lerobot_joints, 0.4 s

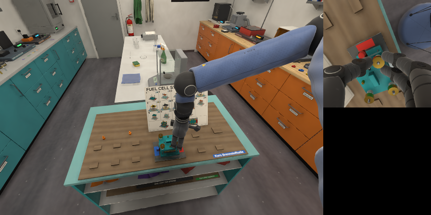R joints 105 34 -115 132 -69 -3 29, 544 -125 136, 1 0 -100, -91 40 -1, 15, tips 0 -20 176, 15 18 177, -15 17 178. Torso joints 773. Base. Head -4 42. Camera 140 -11 755, 74 -4 -67, -6 -100 0
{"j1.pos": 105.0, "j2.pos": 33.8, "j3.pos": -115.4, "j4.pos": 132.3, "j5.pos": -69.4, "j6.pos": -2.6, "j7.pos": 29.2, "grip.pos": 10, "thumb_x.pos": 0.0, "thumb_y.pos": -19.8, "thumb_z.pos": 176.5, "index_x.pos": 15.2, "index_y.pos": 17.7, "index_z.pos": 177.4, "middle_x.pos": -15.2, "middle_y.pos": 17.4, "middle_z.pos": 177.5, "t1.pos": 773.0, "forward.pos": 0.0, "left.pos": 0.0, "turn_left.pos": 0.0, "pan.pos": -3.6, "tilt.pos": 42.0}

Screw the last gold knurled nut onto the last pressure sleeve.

{"j1.pos": 104.3, "j2.pos": 34.4, "j3.pos": -114.4, "j4.pos": 132.5, "j5.pos": -70.3, "j6.pos": -2.9, "j7.pos": 73.6, "grip.pos": 0, "thumb_x.pos": 0.0, "thumb_y.pos": -11.8, "thumb_z.pos": 173.6, "index_x.pos": 15.2, "index_y.pos": 12.9, "index_z.pos": 175.8, "middle_x.pos": -15.2, "middle_y.pos": 12.3, "middle_z.pos": 176.4, "t1.pos": 772.0, "forward.pos": 0.0, "left.pos": 0.0, "turn_left.pos": 0.0, "pan.pos": -3.8, "tilt.pos": 42.0}
